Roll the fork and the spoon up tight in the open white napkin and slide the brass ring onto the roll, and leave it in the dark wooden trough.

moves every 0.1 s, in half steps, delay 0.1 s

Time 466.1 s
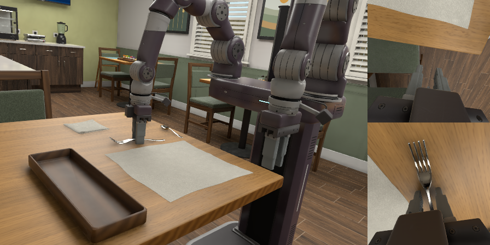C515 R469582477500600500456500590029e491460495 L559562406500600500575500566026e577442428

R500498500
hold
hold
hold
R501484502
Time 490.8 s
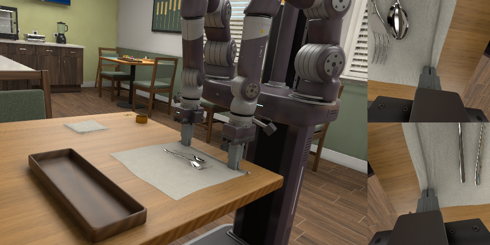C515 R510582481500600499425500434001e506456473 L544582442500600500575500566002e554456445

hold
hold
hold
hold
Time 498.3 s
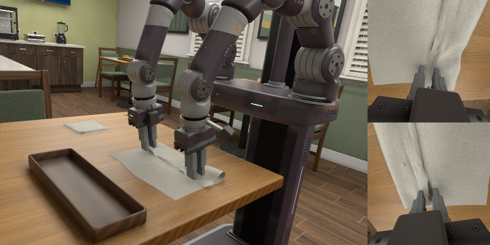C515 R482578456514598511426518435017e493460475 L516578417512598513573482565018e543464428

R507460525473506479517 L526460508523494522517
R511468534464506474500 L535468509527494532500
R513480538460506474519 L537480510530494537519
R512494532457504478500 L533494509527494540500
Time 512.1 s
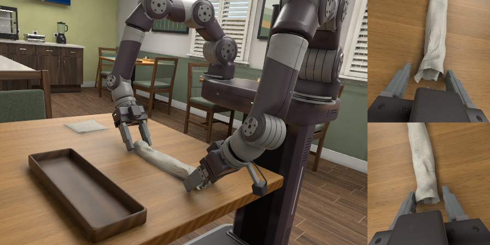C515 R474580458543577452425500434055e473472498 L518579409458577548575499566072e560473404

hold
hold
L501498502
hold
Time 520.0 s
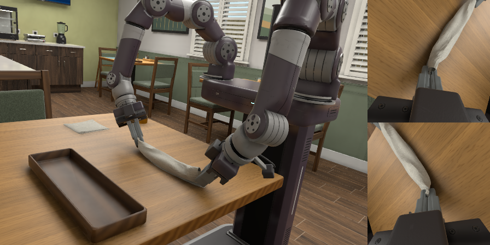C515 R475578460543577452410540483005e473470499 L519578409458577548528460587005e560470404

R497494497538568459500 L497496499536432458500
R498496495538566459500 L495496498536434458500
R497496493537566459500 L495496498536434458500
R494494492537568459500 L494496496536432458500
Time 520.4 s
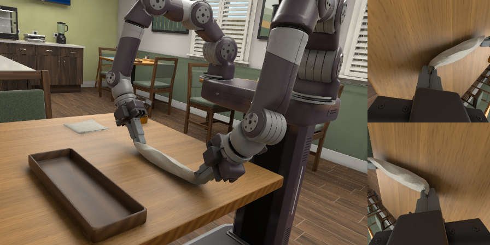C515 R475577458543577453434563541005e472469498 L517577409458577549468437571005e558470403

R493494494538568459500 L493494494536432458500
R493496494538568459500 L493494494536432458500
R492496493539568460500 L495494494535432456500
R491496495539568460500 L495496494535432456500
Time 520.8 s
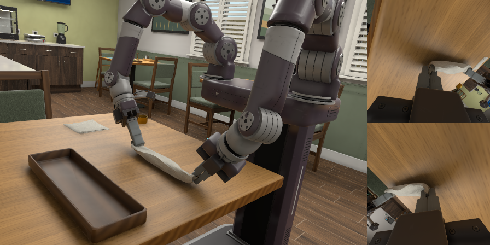C515 R474577456544576452487558580005e472469497 L515576409458576549422442524005e557469402

R491494495536564464500 L494496492532436459500
R492494497529550472500 L497496493524450470500
R494498501520534482500 L501496493515466480500
R495498504512516492500 L501496493506482489500
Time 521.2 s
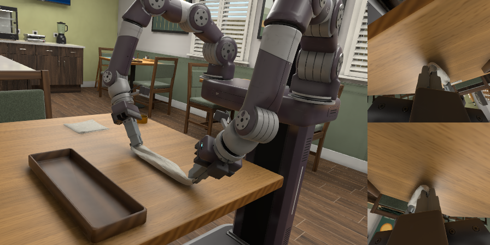C515 R473576454543576452535535587004e472469496 L513576409458576549409465477005e555469402

R497498503504504498500 L504498494
L505498496499498498500
hold
hold
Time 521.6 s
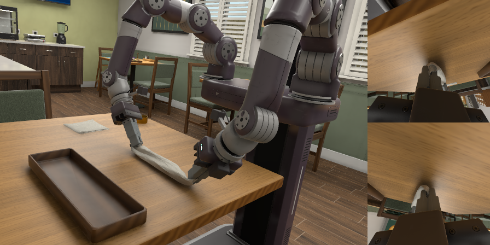C515 R473576454544576452540532586004e471469495 L513576409458576549409469471005e555469402

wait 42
R496496506507510497500 L504498494502490495500
R495496504515522489500 L502498495509478487500
R495498502522536481500 L502498495518462477500
R495498502530548473500 L501498493523450468500
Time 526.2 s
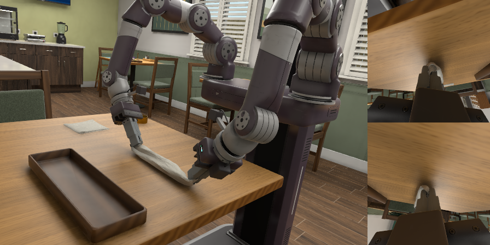C515 R473576454544576452548525584004e471469495 L513576409458576550411474463005e555469402

R493496503532554468500 L500496491526444464500
R493496503532554468500 L500496491526446464500
R493498503525542478500 L503498492520458471500
R493498503518528485500 L504500494513470481500
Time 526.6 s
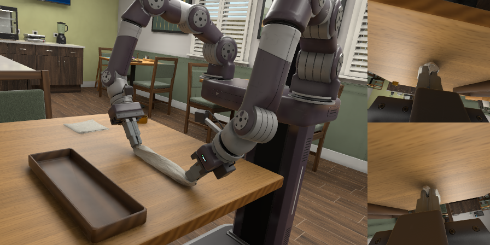C515 R472576453544576452576497565004e471469495 L512576408458576549426502433005e554469401

R494498505510514493500 L504498494505484491500
hold
L506498493497498497500
hold
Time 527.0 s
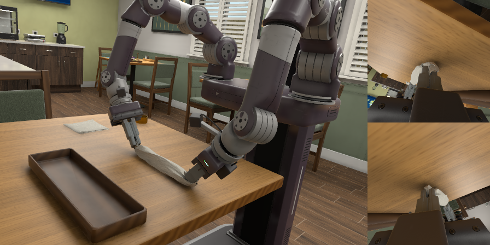C515 R472576453544576452585482549004e471469495 L512576408457576549440517422005e554469401

hold
hold
hold
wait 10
R497498503502500504510 L503498497497500499510
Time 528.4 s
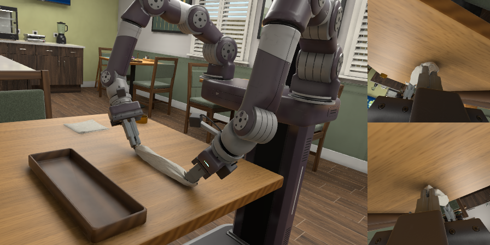C515 R472576453544576452585482549004e471469495 L512576408458576549441518421005e554469401

R497498503502500504509 L503498497497500499509
R496494506 L506494495
R493492510 L511490491498500501497
R488486517 L518484481497504503500
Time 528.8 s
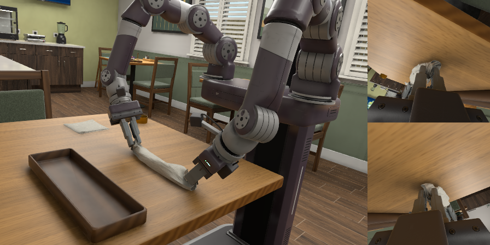C515 R471576454542577452586483548013e471468495 L513575407458577548441517421011e555468401

R484482527 L521478478492512506500
R486476542498510501500 L515470484480534518500
R489472558499520503500 L508464494468556532500
R493468576497530503500 L499464507461572540500
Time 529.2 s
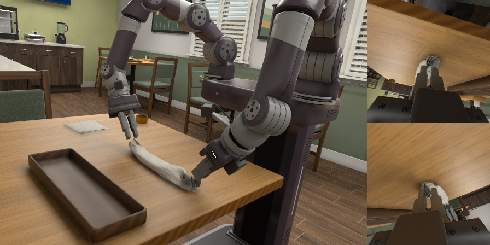C515 R467572461539577449588484544013e470465501 L516570403459578547426502433011e559464400

R498466589497538503505 L487468519456580544500
R498468593498540505500 L472478535455584547500
R500472592500540504520 L459486549455586547500
R500480592500542504500 L447492563454586545500
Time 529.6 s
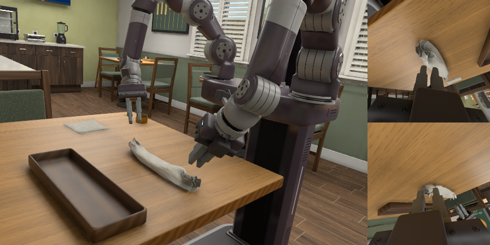C515 R466565478523577440597487521018e473455517 L513564407460580546408464484011e558459406

R498486593501542506519 L440496571456584544500
R498490593500540504500e520484583 L434498578456586544500
R500496592498540505516e516494585 L430498582456588544505
R498504593494542507500 L429500580458588543500e455506560
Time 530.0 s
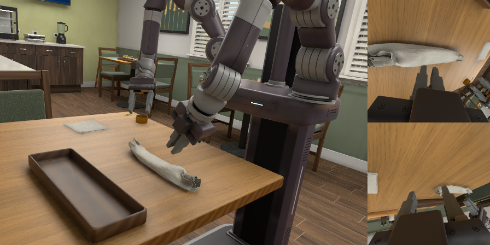C515 R465562502497576435599492485066e478450536 L498564425463583542446444563011e549457419

R498510593491542509506 L431504580459588540537e457508555
R500516592490542511500 L436506573459588540500
R500520592490542511500 L446508564460590542521
R498524593492542510500 L457508550462590541500
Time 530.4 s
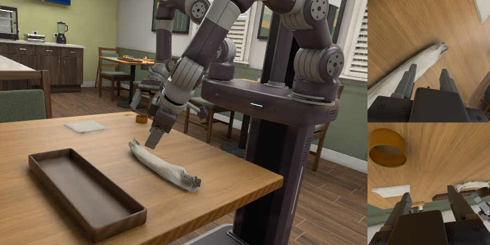C515 R465564520474571434591496459074e484454557 L484565440466585540508460591049e540459432

R498526589496542511500 L469508538464586536500
R500522568500532509500 L481506522471566528500
R500514544500520504500 L492504510482544519500
R501508522501512502500 L496502502492522510500
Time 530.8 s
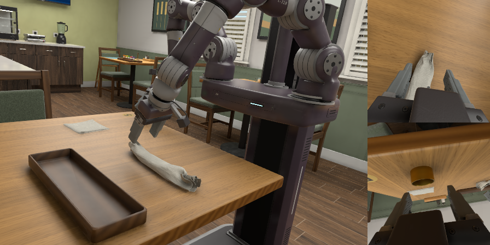C515 R465569538451565442576499435074e492463575 L476567449467587538568494573066e536463439

R501502506
L502498499500500500500
hold
hold
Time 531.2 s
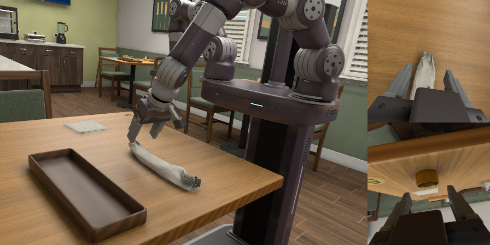C515 R464570541447564445572500431074e493464577 L476567449468587538575500566066e536463439

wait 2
L504498498
R503498497
hold
R502498499
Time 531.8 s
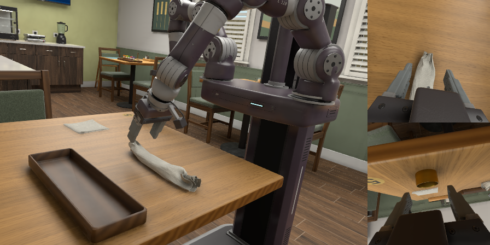C515 R465570541447565445572500431074e493464577 L476567449468587538575499566066e536463439

L502498499
hold
R503500501 L500502500500500500508
R504504505 L498510501
R504510505 L495520502
R503516501 L495532502
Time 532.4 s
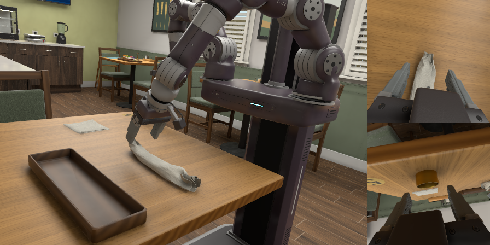C515 R465571542447565445572500431074e493465577 L475568449468587538575499566074e536464439

R497518497 L496536500
R492518493 L500536500
R493514490 L502530499
R497510493 L502518499
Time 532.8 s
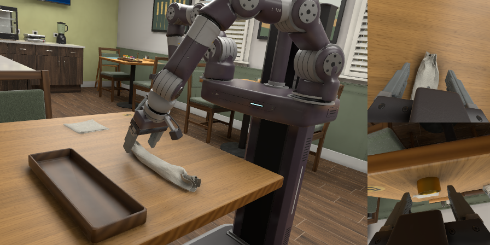C515 R464575541447564445572500431074e491469578 L474576450468587538575499566074e533471439

R499506494 L502510499
R498504496 L503506501
R499502498 L503504501
R499502498 L502502499
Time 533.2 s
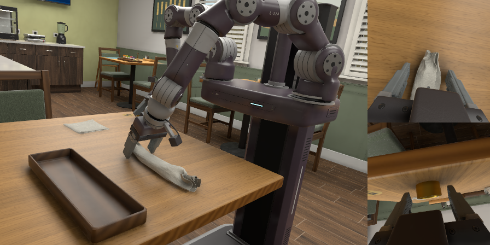C515 R463577540447564445572500431074e489472577 L474580450468587538575499566074e532473438

hold
hold
hold
R502498499500500500481 L504502498500500500466
R502498499500500500460 L504502498500500500460
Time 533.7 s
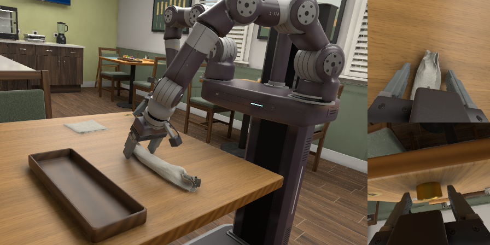C515 R462578540447564445572500431074e489472577 L474580450467587537575500566074e532473438

R502498499500500500460 L505500496502500499460
R501498497500500500490 L505500496502500499460
R501498497500500500490 L505500498500500500460
R502498499500500500490 L507500501499500498490
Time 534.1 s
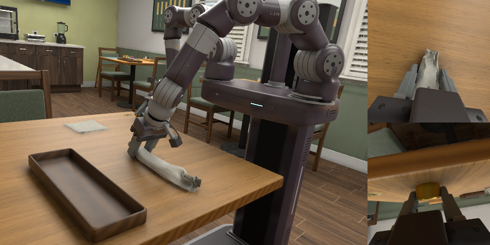C515 R462578539447564445572500431048e489472577 L474580449467587538575500566034e532474438

L505500502501500497490
L502500499500500500490
L502500499500500500493
L502500499500500500493
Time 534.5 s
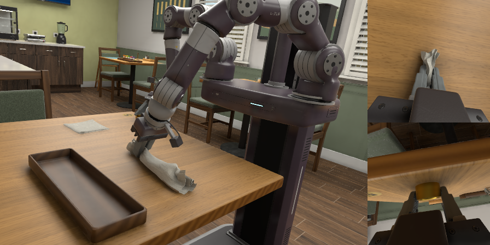C515 R462578539447565445572500431048e489472577 L475580449467587537575500566014e532473438

hold
hold
hold
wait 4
R502486499
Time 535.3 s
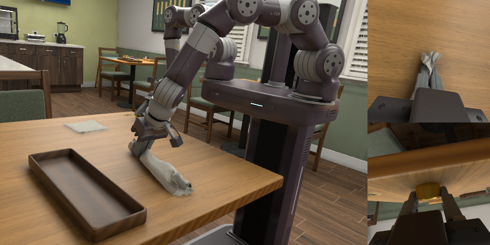C515 R462578539447565445572500431048e489472577 L475580449468587537575500566008e532473438

R503472497501496502500
R503462488509484509500
R504456474515468518500
R503460457521448528500
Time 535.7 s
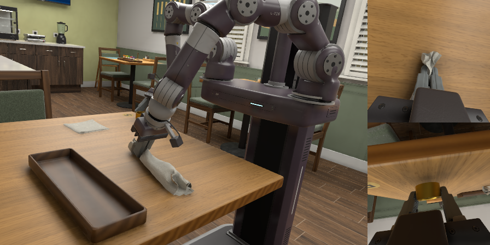C515 R462573538448565444576504435048e490467575 L475580449468587537575500566008e532473438

R504468446528432538500
R507474442532424542500
R507476442532422542500
R505478443529420544500
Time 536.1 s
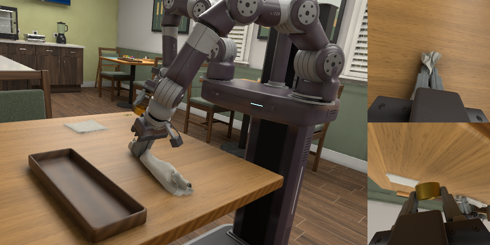C515 R463566527461566436591536481048e488459564 L475580449468587537575500566008e532473438

R506482445527422545500
R507486447526422548500
R505486447522420549500
R503488448518420549500
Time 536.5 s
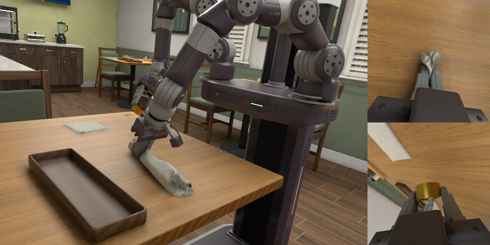C515 R464562515478570432566562542048e486453550 L475580449468587538575500566008e532473438

R503494448514420551500
R501496449508420551500
R501500449505420550500e484508459 L502498499
R499504450502420554500e480510461 L500494500
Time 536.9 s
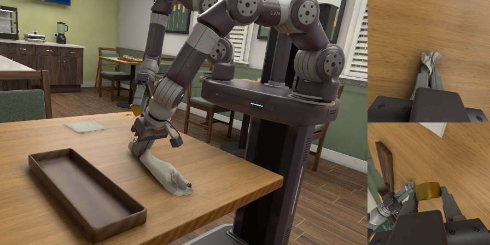C515 R464561503493572431501569572048e485452540 L475580449468587538575500566008e532473438

R498506448498418554500 L501490502
R498508448497420552500 L503486501
R497512449495420553500 L503484501
R497514449491420552500 L502484499
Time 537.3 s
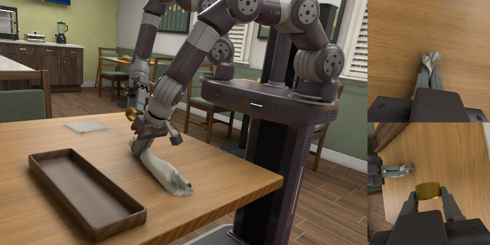C515 R463563491508573432434555551048e481455530 L475578449468587537575500566008e533472438

R496516447488420551500 L502484499
R495520445488420551500 L502486499
R495520445485420550500 L502490499
R495520445483420549500 L503494501
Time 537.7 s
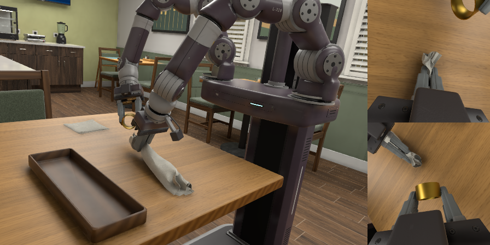C515 R462567479521574436403523493048e478462520 L475575449468587537575500566008e533470438

R494520448483424545500
R496516458487442534500
R498510472490462522500
R501504488494482511500
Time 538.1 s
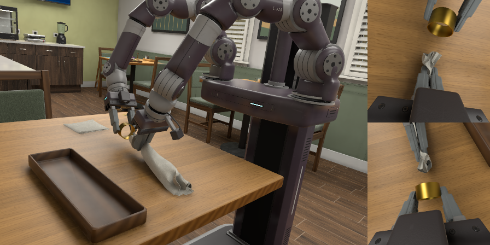C515 R460572467532575443420489441048e476469511 L475575449468587537575500566008e534469439

hold
hold
hold
R503498497
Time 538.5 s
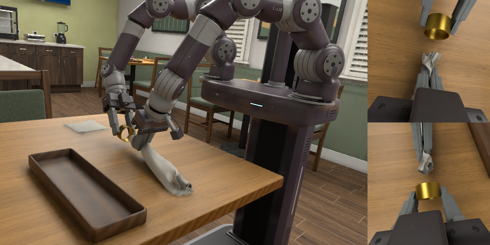C515 R460573466533576443426483435048e475470510 L475575449468587537575500566008e534469439

R507498490
R511498486
R516500482
R516500482
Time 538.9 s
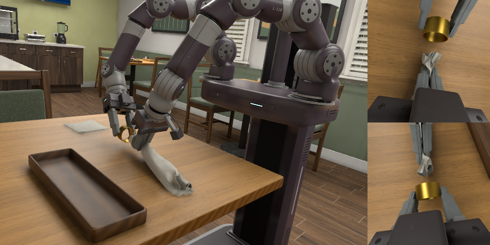C515 R461573464533576443426483435048e476470509 L475575449468587537575500566008e534469439

R513498485
R512496488
R511496491
R509496491
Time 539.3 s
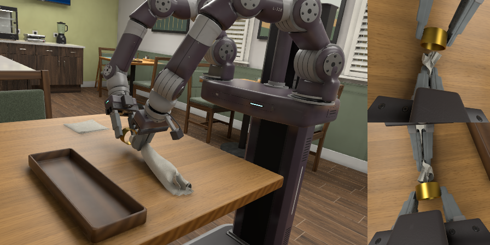C515 R464573461533576443426483435048e477469506 L475575449468587537575500566008e534469439

R508496494
R506496495
R505494496
R505492498
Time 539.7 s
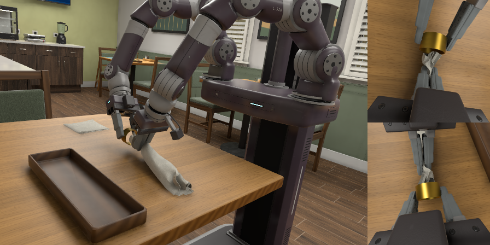C515 R465573459533576443426483435048e478469505 L475575449468587537575500566008e533469439

R507494497
R508496494
R509498491
R511500491
